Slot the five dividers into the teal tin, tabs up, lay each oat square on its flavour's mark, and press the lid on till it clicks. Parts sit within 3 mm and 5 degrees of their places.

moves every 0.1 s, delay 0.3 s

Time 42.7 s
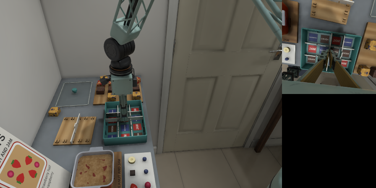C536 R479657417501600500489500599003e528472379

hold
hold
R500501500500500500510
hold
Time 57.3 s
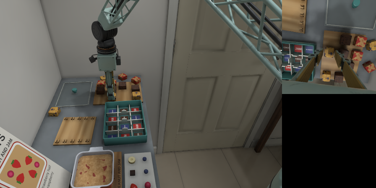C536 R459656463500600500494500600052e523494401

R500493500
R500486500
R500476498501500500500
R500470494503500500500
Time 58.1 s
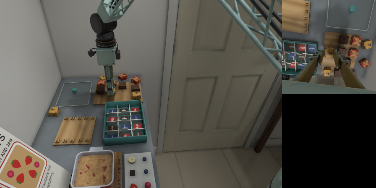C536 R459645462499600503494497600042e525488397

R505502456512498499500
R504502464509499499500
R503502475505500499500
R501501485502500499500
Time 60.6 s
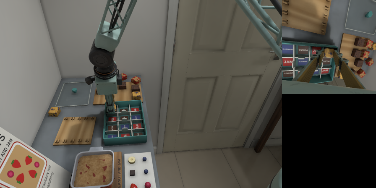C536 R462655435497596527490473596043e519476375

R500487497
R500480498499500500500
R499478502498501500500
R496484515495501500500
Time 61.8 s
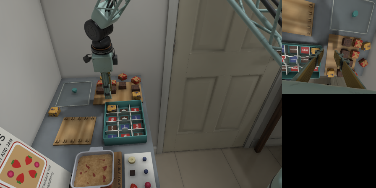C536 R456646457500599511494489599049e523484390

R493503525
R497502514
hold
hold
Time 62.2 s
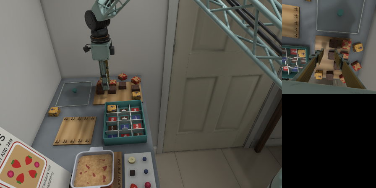C536 R451647476501600499496501600049e521501405

hold
R499500500
hold
R500501500500500500505
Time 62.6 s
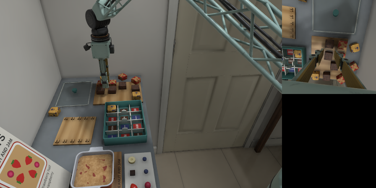C536 R450648480500600499497501600049e521504407

R500504500
R500509501
R499514501500501500500
R500516501
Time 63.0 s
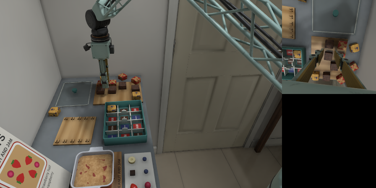C536 R450648480500600500497500600049e521503407

R500514500
R500509500
hold
R500501500
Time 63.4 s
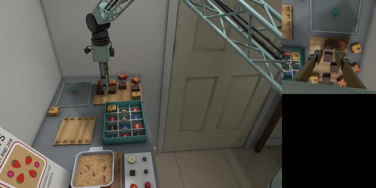C536 R450653480500600500498500600054e520506408

R500500500
hold
R500500500500500500486
hold
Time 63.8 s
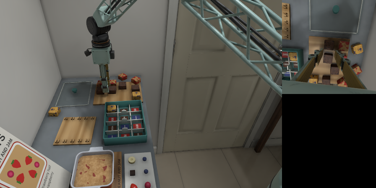C536 R450655480500600500498500600054e519508408

hold
hold
hold
hold
R500499500
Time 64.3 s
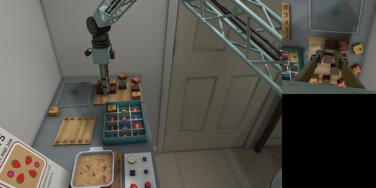C536 R450655480500600500498500600042e519508408

R500492500
R500484499
R502474495
R505470487
R510476472500499500500
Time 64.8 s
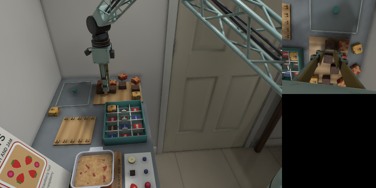C536 R450654480500600500498500600042e520507408

R515485459500498500500
R518496451499498499500
R520499449499498499500
R520501448499497499500
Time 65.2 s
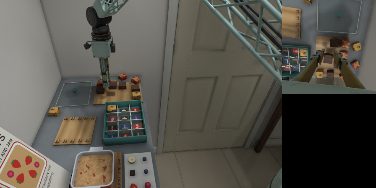C536 R453643472499600501497499600042e523496403

R520501447
R520501447498498498500
R519502449498497498500
R517501454
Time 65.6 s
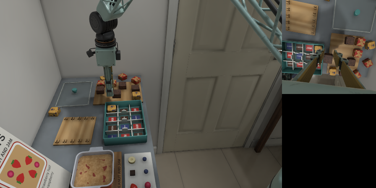C536 R461643450499600502493498600042e527482391

R514501462498498498500
R510501473
R507501484
R504501493
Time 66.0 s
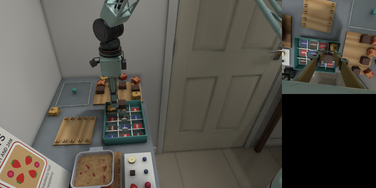C536 R468644430499600502490498600042e530471380

R501501498
hold
hold
R500506500499500500500
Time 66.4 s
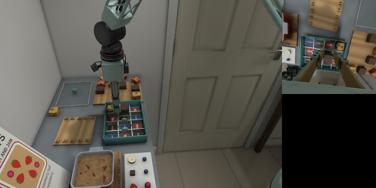C536 R471644424500600501490499599042e530468376

R499513500
R499520500
R500521500
R501519500
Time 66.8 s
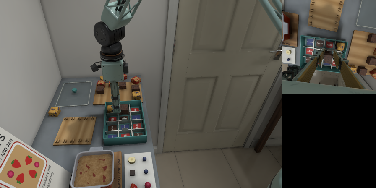C536 R471645424500600500490500599042e530469377

R500516500
R500512499
R500509500
R500505500
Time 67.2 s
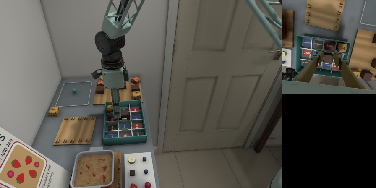C536 R471654424501600500489501599042e526474380

hold
hold
hold
R500501500500500500505
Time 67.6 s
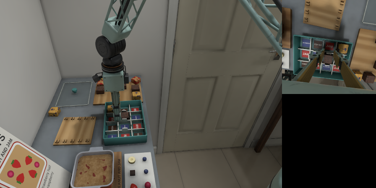C536 R471657424500600500490500599042e524477381

hold
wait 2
R500495500
R500487500
R499478505
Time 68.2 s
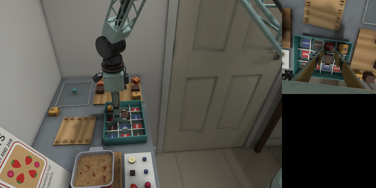C536 R471657424500600500490500599047e524477381

R497474514
R494478528500501500500
R491488542
R489498552
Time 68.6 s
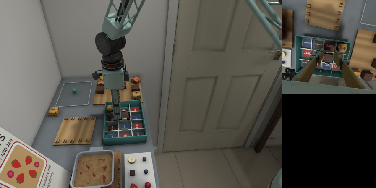C536 R471654424500600500489500599047e526474380

R489502556500501500500
R489502556
R488503556
R489504556501501501500
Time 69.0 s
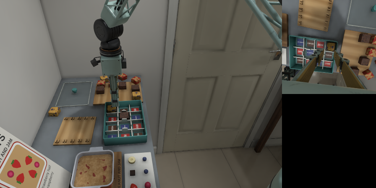C536 R467646440500600499490501600047e528476386

R489503556
R489503556502501501500
R488503555503501501500
R490504552503501501500
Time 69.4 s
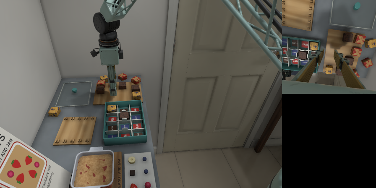C536 R463647463501600498491502600047e527488399

R491503547
R493503536502501501500
R495502524
R497502513
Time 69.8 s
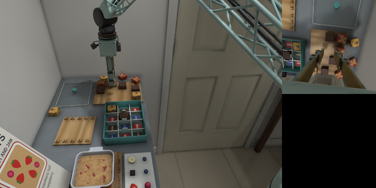C536 R458647485501600498493502600047e525503411

R498501506
hold
hold
hold
